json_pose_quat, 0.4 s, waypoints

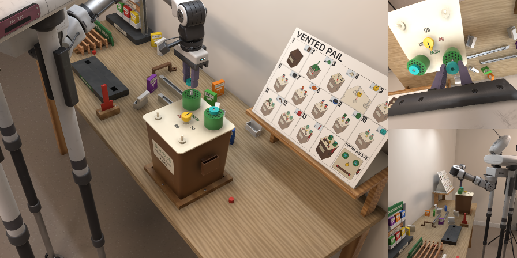R 406 -395 339, 0 0 -100, 41 91 0, 28. Base. Camera -576 -954 1117, 66 37 -65, 50 -87 1
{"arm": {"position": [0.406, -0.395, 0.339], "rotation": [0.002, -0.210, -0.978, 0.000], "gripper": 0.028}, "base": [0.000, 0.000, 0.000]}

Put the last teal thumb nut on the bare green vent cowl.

{"arm": {"position": [0.406, -0.395, 0.331], "rotation": [0.003, -0.210, -0.978, 0.000], "gripper": 0.000}}
